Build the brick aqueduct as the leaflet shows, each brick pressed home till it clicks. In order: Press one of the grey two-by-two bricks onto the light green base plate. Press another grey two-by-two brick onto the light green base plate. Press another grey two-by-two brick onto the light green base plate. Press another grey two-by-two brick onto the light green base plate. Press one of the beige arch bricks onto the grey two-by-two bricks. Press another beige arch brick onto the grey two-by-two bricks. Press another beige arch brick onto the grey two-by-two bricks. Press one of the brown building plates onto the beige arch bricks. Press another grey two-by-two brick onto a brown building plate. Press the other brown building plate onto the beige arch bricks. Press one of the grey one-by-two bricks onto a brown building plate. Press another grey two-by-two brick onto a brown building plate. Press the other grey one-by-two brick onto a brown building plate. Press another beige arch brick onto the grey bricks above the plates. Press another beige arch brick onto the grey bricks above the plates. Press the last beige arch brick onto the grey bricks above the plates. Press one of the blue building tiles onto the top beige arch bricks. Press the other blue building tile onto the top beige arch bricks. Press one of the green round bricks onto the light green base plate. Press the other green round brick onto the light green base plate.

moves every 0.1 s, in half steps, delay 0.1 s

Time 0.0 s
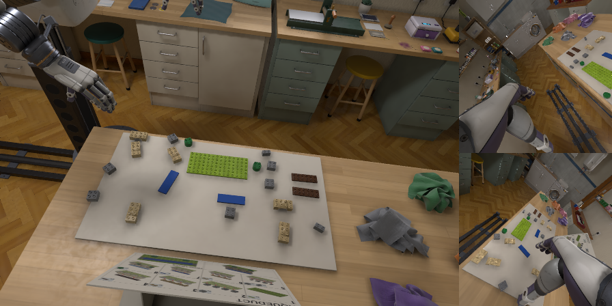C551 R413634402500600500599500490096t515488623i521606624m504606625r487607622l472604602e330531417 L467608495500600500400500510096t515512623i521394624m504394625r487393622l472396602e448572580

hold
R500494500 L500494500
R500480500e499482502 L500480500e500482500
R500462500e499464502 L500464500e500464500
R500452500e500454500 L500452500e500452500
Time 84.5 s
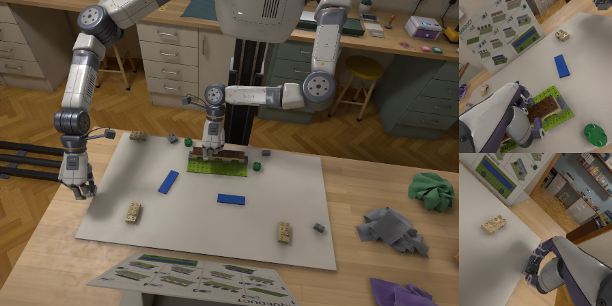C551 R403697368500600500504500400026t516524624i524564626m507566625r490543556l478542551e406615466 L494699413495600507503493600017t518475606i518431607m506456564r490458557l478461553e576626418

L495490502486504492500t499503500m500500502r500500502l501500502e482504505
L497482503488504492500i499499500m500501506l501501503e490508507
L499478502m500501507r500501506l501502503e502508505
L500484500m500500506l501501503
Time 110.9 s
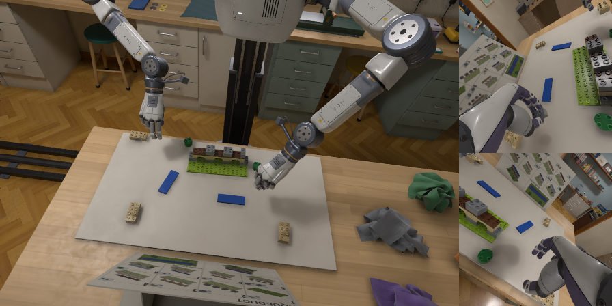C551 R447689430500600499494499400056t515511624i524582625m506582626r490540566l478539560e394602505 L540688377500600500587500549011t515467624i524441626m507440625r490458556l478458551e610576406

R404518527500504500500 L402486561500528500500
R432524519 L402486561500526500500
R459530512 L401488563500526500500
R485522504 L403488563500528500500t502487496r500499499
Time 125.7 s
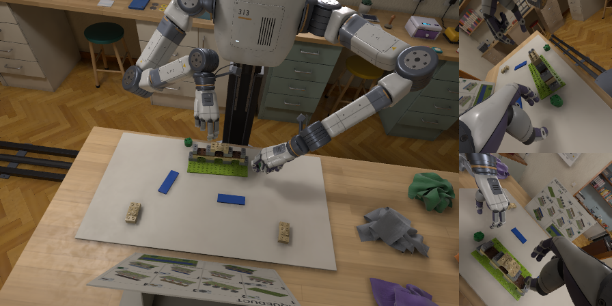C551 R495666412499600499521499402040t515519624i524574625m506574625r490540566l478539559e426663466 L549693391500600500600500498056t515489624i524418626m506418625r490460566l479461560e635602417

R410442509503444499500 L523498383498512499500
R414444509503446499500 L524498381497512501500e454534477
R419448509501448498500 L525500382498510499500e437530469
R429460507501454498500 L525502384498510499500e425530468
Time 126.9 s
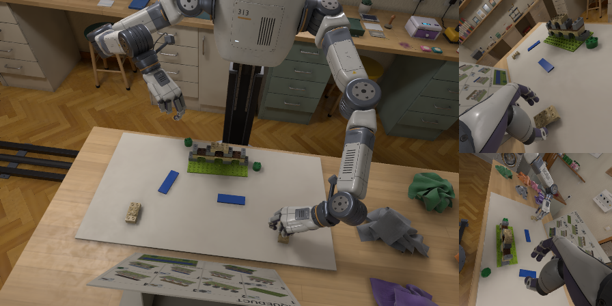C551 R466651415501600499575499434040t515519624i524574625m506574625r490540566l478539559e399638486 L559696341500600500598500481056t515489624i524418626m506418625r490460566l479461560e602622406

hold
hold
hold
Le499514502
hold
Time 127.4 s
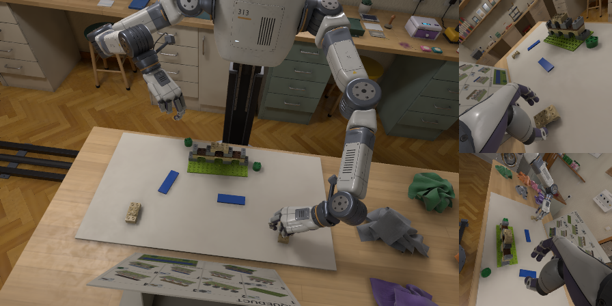C551 R466651415501600500575499434040t515519624i524574625m506574625r490540566l478539559e399638486 L559696341500600499598500481056t515489624i524418626m506418625r490460566l479461560e602622406

Le500520504
L500508500t500494500i500505500m500505500
L500522500
L500532500i500505500m500505500
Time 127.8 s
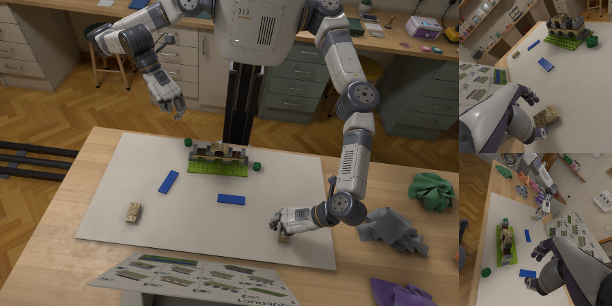C551 R466651415501600500575499434040t515519624i524574625m506574625r490540566l478539559e399638487 L559698341500600499598500481049t515485624i524422626m506421625r490460566l479461560e601626407

L498534499t500496500i500506500m500505500
L500530500t500496500i500506500m500505500
L498518499t500496500i500506500m500505500
L500510500t500496500i500506500m500505500e491510500
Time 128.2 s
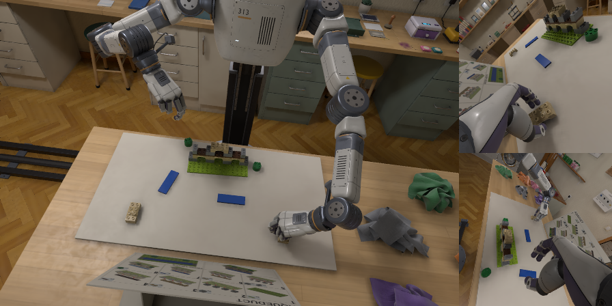C551 R466651415501600500575499434040t515519624i524574625m506574625r490540566l478539559e399638487 L559704341500600500598500481039t515481624i524428626m506427625r490460566l479461560e596629407

Lt500496500i500506500m500505500
Lt500496500i500507500m500505500
Lt500495500i500507500m500505500
L500500500t499500500i500501499m500505500
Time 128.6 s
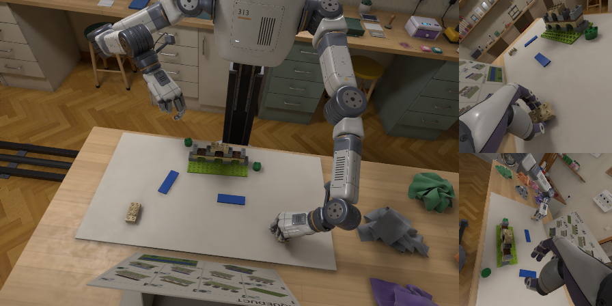C551 R466651415501600500575499434040t515519624i524574625m506574625r490540566l478539559e399638486 L559704341500600500598500481029t515478625i524435626m506433626r490460566l479461560e595630408

Lt500495499i499505498m500502499
L499492502t501482496i499510497m500506497r500500498l500500498
L498474505500496500500t503471491i498515496m499510495r500500497l501500497
R500500500 L494464513500490500500t504467489i498517495m499513495r500500497
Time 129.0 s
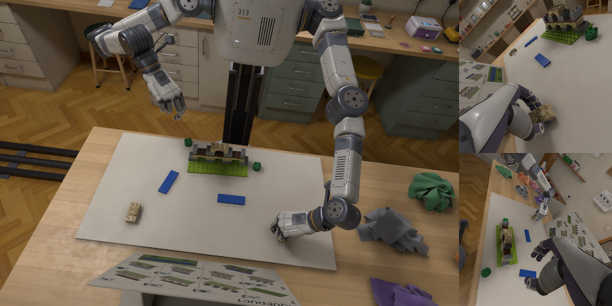C551 R466651415501600500575499434040t515519624i524574625m506574625r490540566l478539559e399638486 L558702341500600499598500482027t514477624i524436626m506435625r490460564l479461558e600629408

L489466528500480500500t504469489i497517494r500500497l501499497
L482474540500472500500i497518494r500500497
L477478546500468500500m499514494r500500497l500500498
L469478558502460501500r500500497l500500498e582472527
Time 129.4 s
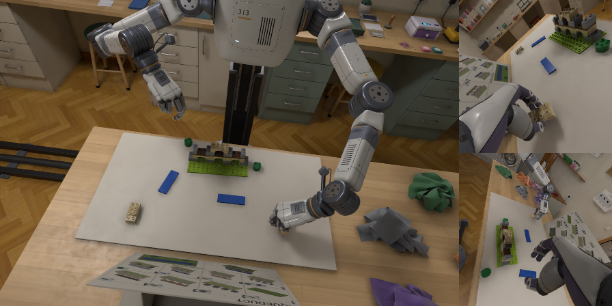C551 R466651415501600500575499434040t515519624i524574625m506574625r490540566l478539559e399638486 L556697347501600499600499497026t515476624i524436626m506434625r490460561l479460555e614627411

L463480571502452501500e580458528
L461480575501450503500r500499498l500499498e563450520
L463480571499452502500e544448514
L464482565500456500500e520438500
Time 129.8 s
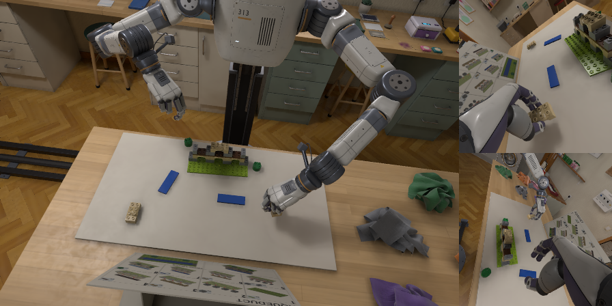C551 R466651415501600500575499434040t515519624i524574625m506574625r490540566l478539559e399638486 L549693360501600499596499528026t515476624i524436626m505435625r490460558l479460553e629619415

L467484562502458501500r500499498l500499499e510446498
L469486558504460502500e506468501
Re503502497 L471486559502458501500e506498505
L467484568502452501500r499498499l500499499
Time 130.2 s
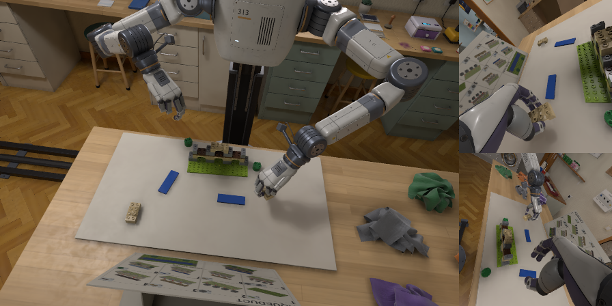C551 R466651415501600500575499434040t515519624i524574625m506574625r490540566l478539559e399638486 L543690372501600500584499554026t515476624i524436626m505435625r490459556l478459552e633609416

L461480577500444500500
L455476579500438500500
L454476580500438500500
L455476583499438502500e436536473
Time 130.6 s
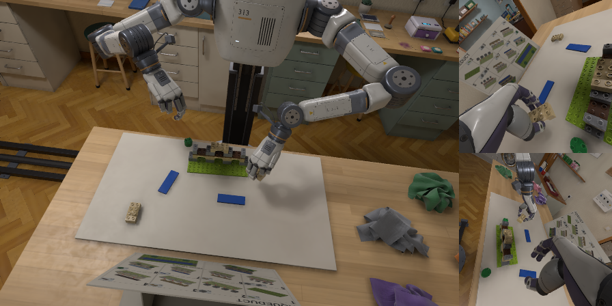C551 R466651415501600500575499434040t515519624i524574625m506574625r490540566l478539559e400639486 L534685390500600501553499585026t515476624i524436626m505435625r490457556l478458551e629618415

L456478581500440500500
L457482579501442498500
L461488575501446498500
L472502556501462498500
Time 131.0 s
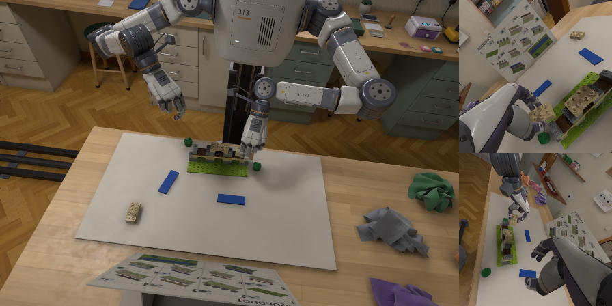C551 R466651415501600500575499434040t515519624i524574625m506574625r490540566l478539559e400639486 L526681406499600500515500599026t515476624i524436626m505435625r490457556l478458551e611626409

L483516532501476498500
L494516513
hold
hold
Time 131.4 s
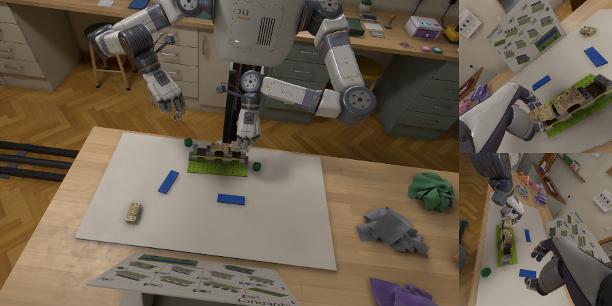C551 R466651415501600500575499434040t515519624i524574625m506574625r490540566l478539559e400639486 L524683411500600500505500600026t515476624i524436626m505435625r490457556l478458551e604631409

hold
hold
Li497519493l501502502
hold
hold
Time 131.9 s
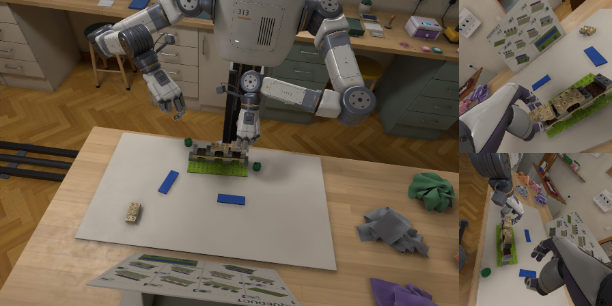C551 R466651415501600500575499434040t515519624i524574625m506574625r490540566l478539559e400639486 L524683411500600501505499600026t515476624i524436626m505435625r490457556l478460552e604631409

Ll502502502
hold
Lm500513495
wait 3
L495510498497494503500
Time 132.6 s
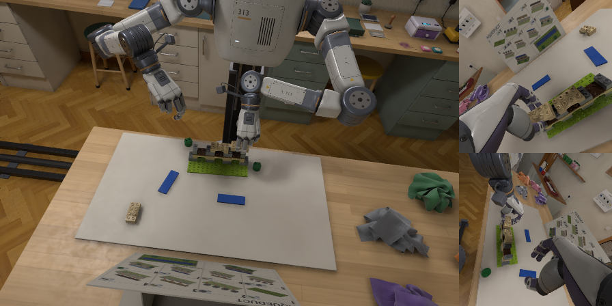C551 R466651415501600500575499434040t515519624i524574625m506574625r490540566l478539559e400639486 L524683411500600501505499600026t515476624i525436626m506435625r490457556l479461554e604631409

L488518497496488505500
L488518501498490505500
L494510504
L497504503
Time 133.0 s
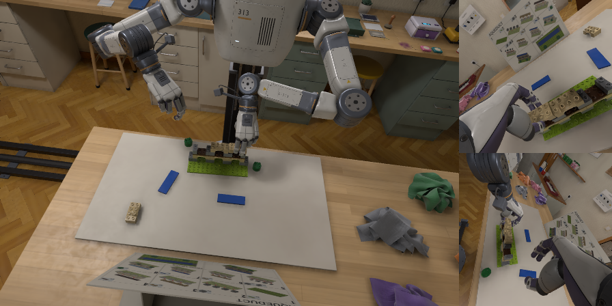C551 R466651415501600500575499434040t515519624i524574625m506574625r490540566l478539559e400639486 L522686410497600499499501600026t515476624i525436626m506435625r490457556l479461554e602634410

L496502500e493494497
L497502497
L500502496
L503502499
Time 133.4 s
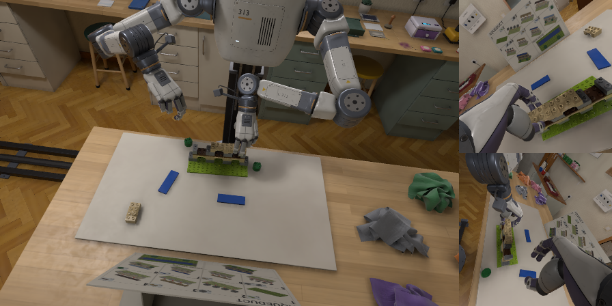C551 R466651415501600500575499434040t515519624i524574625m506574625r490540566l478539559e400639486 L522686410497600499499501600026t514476624i524436626m506435625r490457556l479461554e602633409

L504502502
L502504501
L499508502
L499516502
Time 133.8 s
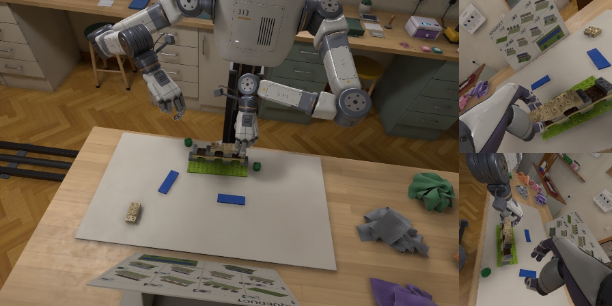C551 R466651415501600500575499434040t515519624i524574625m506574625r490540566l478539559e400639486 L522686410497600499499501600026t515476624i525437626m506435625r490457556l479461554e602633410

L499524502
L500522500501500498500
hold
L499508502
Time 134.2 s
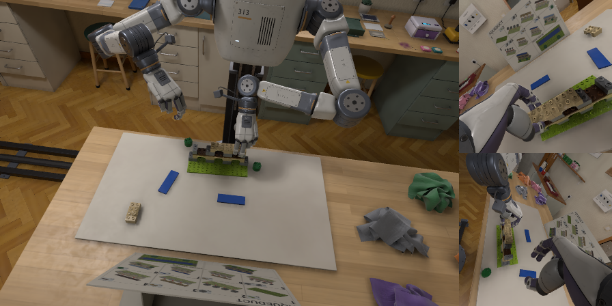C551 R466651415501600499575499434040t515519624i524574625m506574625r490540566l478539559e400639486 L522688410497600498499502600026t514477624i524437626m506436624r490457556l479461554e602634410

L499500502
L501498503
hold
hold
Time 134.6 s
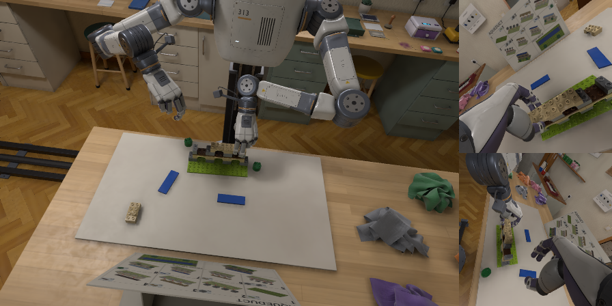C551 R466651415501600500575499434040t515519624i524574625m506574625r490540566l478539559e400639486 L522687410498600499499501600026t514477624i525437626m506435625r490457556l479461554e601634410

hold
L500500500
hold
Lt502482496i498510497m500507498l500501500
L500498500t500498500i500501500m500501500l500500501
Lt500502500i500498500m500498500l500499500
L500496500t500503500i500496500m500496500l501499500
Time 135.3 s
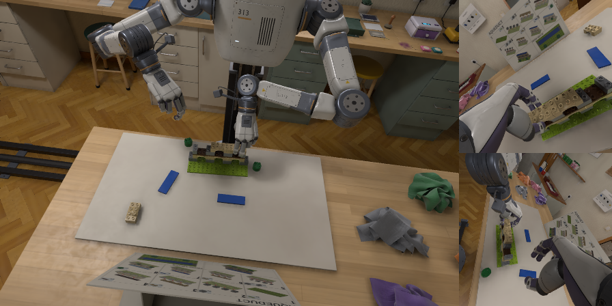C551 R466651415501600500575499434040t515519624i524574625m506574625r490540566l478539559e400639486 L522687410498600499499501600028t515479625i525436626m506435625r490457556l479462554e602634410

L500490500t500506499i500488499m500491499r500501502l501500501
L500474500m500492500r500502503l500500503
L500464500t501501500i499494500r501503504l500500503
L500460500t501498500r500501506l500500503e498476490
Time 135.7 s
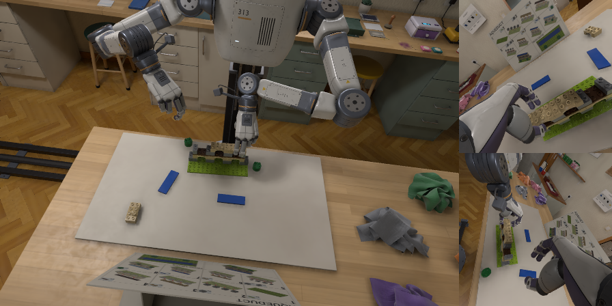C551 R466651415501600500575499434040t515519624i524574625m506574625r490540566l478539559e400639486 L522685410498600499499501600042t514484624i525426625m506427625r490458558l479461555e602633410

L498468499r500500504l500499503
Lt500498500r500500504l500500502
Li500501500
Lr500500502l501500501
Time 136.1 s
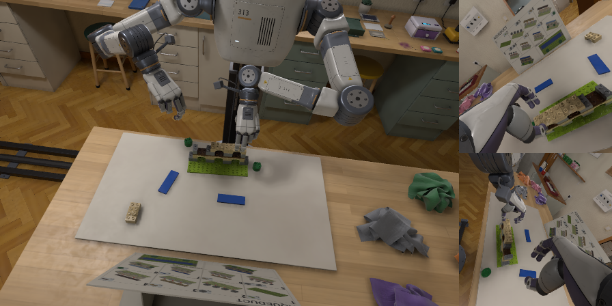C551 R466651415501600500575499434040t515519624i524574625m506574625r490540566l478539559e400639486 L522678410498600499499501600041t515481624i524425626m506425625r490460564l478461559e601630408

hold
L500500500r500500501
R500492500e499490497 L500492500e502492501
R500478500e499476497 L500478500e502478501
R500462500e499462497 L500462500e500462500
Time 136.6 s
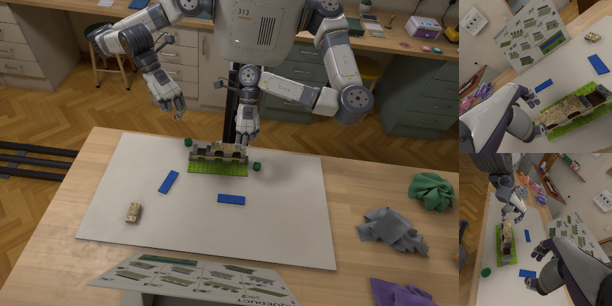C551 R466649415501600500575499434040t515519624i524574625m506574625r490540566l478539559e400637486 L521677410498600499499501600041t515481624i524426626m506425625r490460566l479461560e601628408

R500450500e501456494 L502450501e500454500
R500448500e501454494 L502448501e500454500
R500452500e500456496 L500450500e500456500
R500458500e501458498 L500458500e500458500
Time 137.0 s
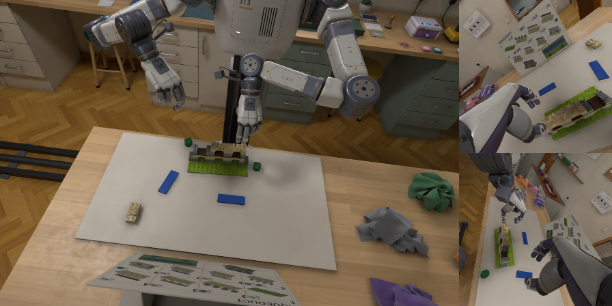C551 R466640415501600500575499434040t515519624i524574625m506574625r490540566l478539559e399630485 L522668410498600499499501600041t515481624i524426626m506425625r490460566l479461560e601621408

R500462500e500460500 L500462500e500460500
R500462500e500460500 L500462500e500460500
R500464500e500460500 L500462500e500462500
R500462500e500462500 L500462500e500462500
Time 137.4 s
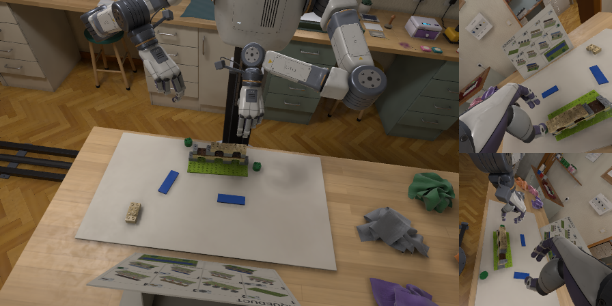C551 R466632415501600500575499434040t515519624i524574625m506574625r490540566l478539559e399622485 L522659410498600499499501600041t515481624i524426626m506425625r490460566l479461560e601613408

R500470500e501464503 L500470500e501466503
R500484500e502474505 Le501476503
R500496500
hold
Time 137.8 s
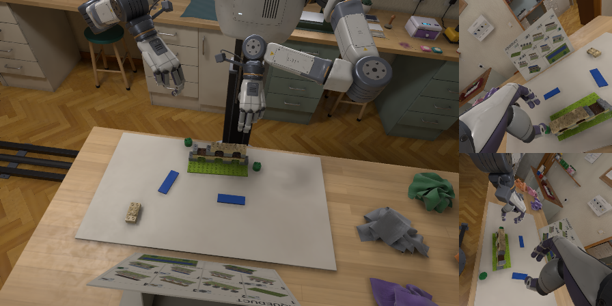C551 R466627415501600500575499434040t515519624i524574625m506574625r490540566l478539559e400615486 L522655410498600499499501600041t515481624i524426626m506425625r490460566l479461560e601606408

hold
hold
hold
Li500499500m500501500
Lt500506501i499492501m499509495
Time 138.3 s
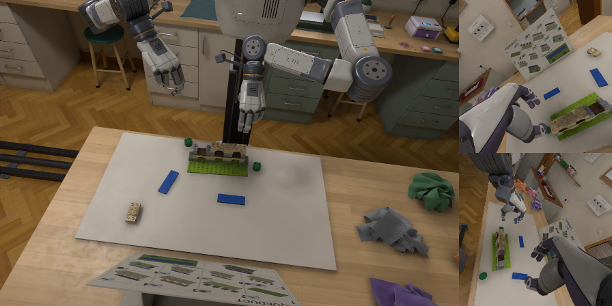C551 R466627415501600500575499434040t515519624i524574625m506574625r490540566l478539559e399615486 L522655410498600499499501600041t515481624i524426626m506425625r490460566l479461560e601606408

Lt500517502i496480501m499521482
Lt500524501i494477500m500528463
Lt500523498i494482498m501520459
Lt500515497i495488497m501509474
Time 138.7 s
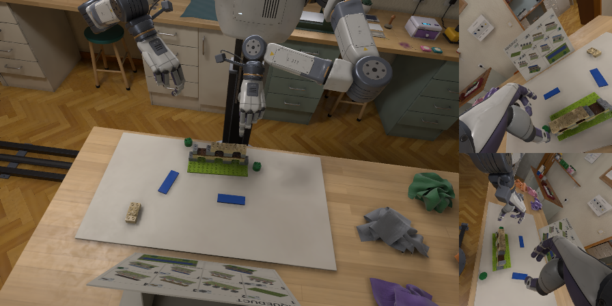C551 R466627415501600500575499434040t515519624i524574625m506574625r490540566l478539559e399615486 L522655410498600499499501600059t515501626i519403627m505453595r490460566l479461560e601606408

hold
Lm500500495
hold
hold
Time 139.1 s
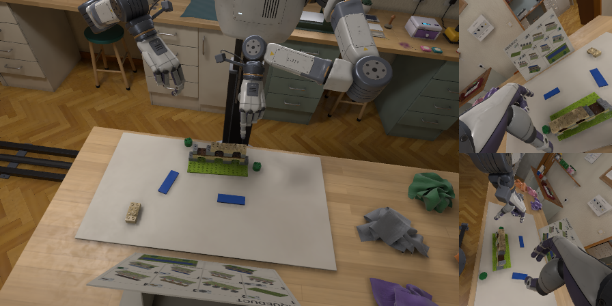C551 R466627415501600500575499434040t515519624i524574625m506574625r490540566l478539559e399615486 L522655410498600499499501600071t515512623i515395624m506457576r490460566l479461560e601606408

hold
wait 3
R495510491500510500500t500494500i500506500m500506500 L499510488500510500500t500490502i500510502
R491522481500522500500t500493500i500508500m500508500 L497522472500520500500t500484501i500517500
R485536467500538500500 L497540453500534500500t500486499i500515497
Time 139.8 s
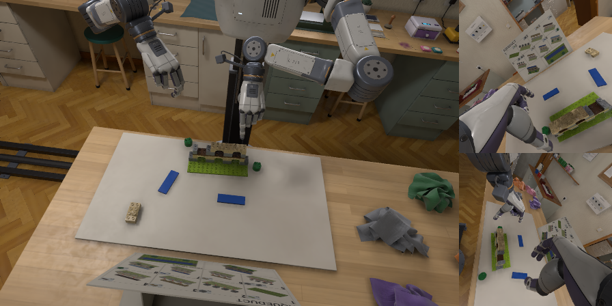C551 R465628414501600500572499431046t515516624i524578625m506577625r490540566l478539559e399615486 L521656409498600499503501600063t515506624i515401625m506457575r490460566l479461560e602606408

R481546456499550502500t500497500 L495552438500544500500t500490495i500512489
R479552451499558502500 L495560429500552500500t500491489i501512484e547484508
R478554448499560502500 L494564427500556500500t501490484i501510487e539482507
R476556447500562500500 L492566426500556500500t501490487i501503493e526488505
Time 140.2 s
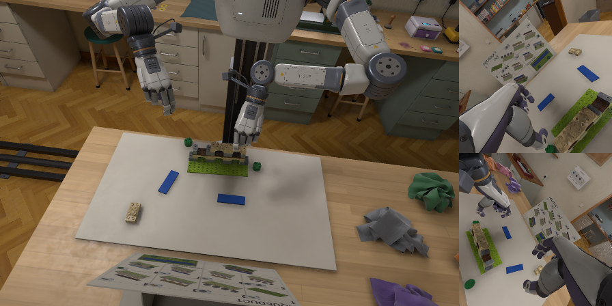C551 R461637405500600500544500410055t515512624i524582625m506582625r490540566l478539559e402619487 L520667397498600500534501594036t515490617i516422611m506457575r490460566l479461560e610603409

R476558447500562500500 L493566424500556500500t500495493i500501499e513488501
R476556447499562502500 L493566424500558500500t499500500i500501500e498484495
R477556445499562502500 L495568425500558500500t500499499e479482488
R477556445499562502500 L493568429500554500500e460476482
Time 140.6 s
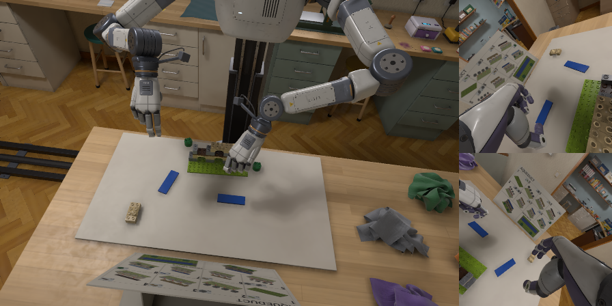C551 R456650393500600500497500400055t515512624i524582625m506582625r490540566l478539559e411631481 L519682380500600501571499570028t516484608i516424608m506457575r490460566l479461560e612599409

R476556447499564502500 L492562435497548501500e442468478
R476556447499564502500 L493552453497534501500e446478484
R476556447499562502500 L496538474497518501500e459494492
R478556448499562502500 L500524491e479504497
